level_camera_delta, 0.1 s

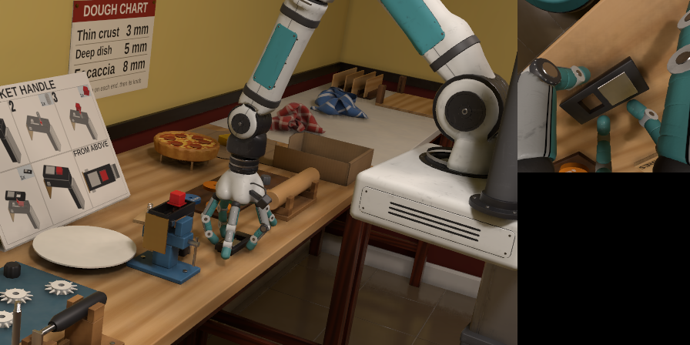R 36 622 1539, 1 100 0, -91 0 42, 60, tips 0 -38 146, 110 -36 132, 23 31 146, -22 31 146, -113 -37 129. Base. Camera 640, 4 29 95, 99 -14 0

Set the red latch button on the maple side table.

R499469500500499500497t500503500i503499497m498497500r502497500l500500500
